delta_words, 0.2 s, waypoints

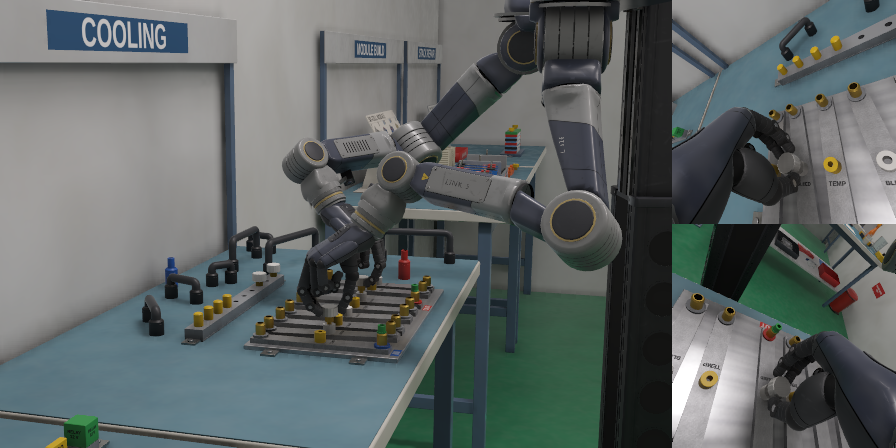R 47 382 1590, 0 100 0, 83 0 -56, 23, tips 15 27 124, 24 65 126, 6 65 125, -10 40 66, -22 40 59. L -9 381 1389, 0 100 0, 99 0 14, 22, tips 15 -28 124, 24 -65 126, 7 -65 125, -10 -41 66, -21 -39 60. Base. Camera 440, 0 18 98, 100 0 0

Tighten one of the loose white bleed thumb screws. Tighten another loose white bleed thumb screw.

R right 0 close 16t501505499i499497499m500497500r500500500l500500499 L right 0 close 16t500494499i499504499m500503500r500500500l500500500 B500500500
